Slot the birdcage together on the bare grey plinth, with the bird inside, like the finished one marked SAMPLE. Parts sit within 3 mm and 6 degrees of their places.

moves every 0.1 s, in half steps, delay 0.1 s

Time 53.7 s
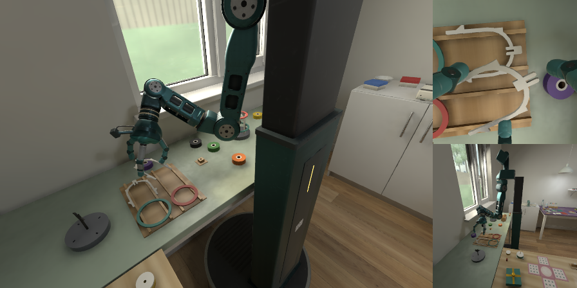C532 R430597380469594486487510599097t500445652i554531652m453527653e502577402

R448478459484448544500
R450480456484448544500
R454482456484448546500
R458482456484450546500
R462484455484452548500
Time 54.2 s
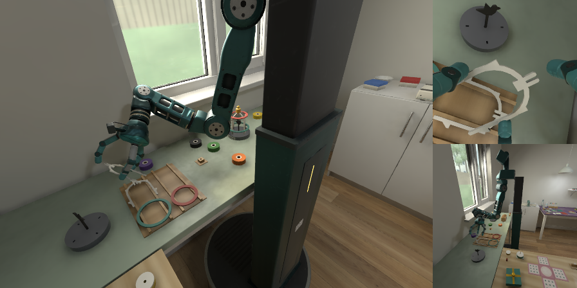C532 R415590367449572453438507578097t500445652i554531652m453527653e494576403

R464486455484454550500
R467490451485456552500
R471494446485456552500
R476500440483460552500
R480508436479466550500
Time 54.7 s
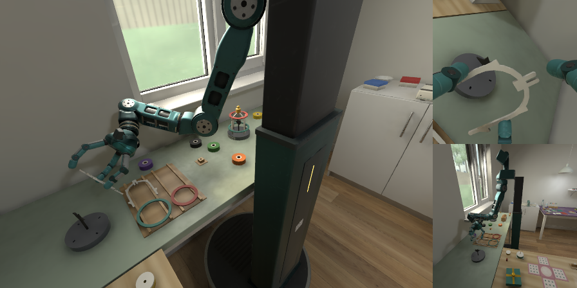C532 R405586353451538422413480545097t500445652i554531652m453527653e484572402

R484518435478474546500
R485526441480484540500
R490528453485494530500
R495524466488500521500
R498516482
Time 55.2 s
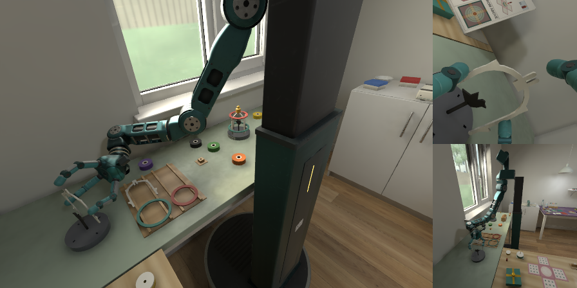C532 R401591336460504409419452534097t500445652i554531652m453527653e475567398

hold
hold
hold
R500506500
R500510500500500502500
